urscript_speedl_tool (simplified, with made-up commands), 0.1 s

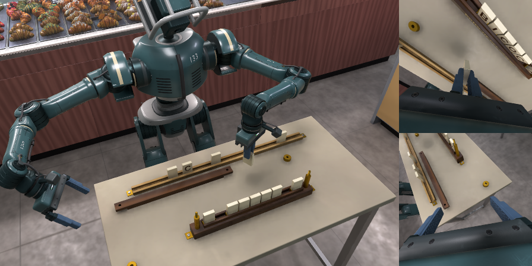R -375 798 565, 65 76 3, 4 0 -100, 110. L 146 834 799, 0 100 0, -65 0 -76, 11. Base. Camera 1834, -2 67 74, 100 3 0

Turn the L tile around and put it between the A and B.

right: speedl(in_tool([0.000, 0.000, 0.000, 0.00, 0.00, 0.00]), a=5)
right: rq_move(0)
left: speedl(in_tool([0.126, -0.015, -0.010, 0.03, 0.02, -1.60]), a=5)
left: rq_move(255)
set_base([0.000, 0.000, 0.00])
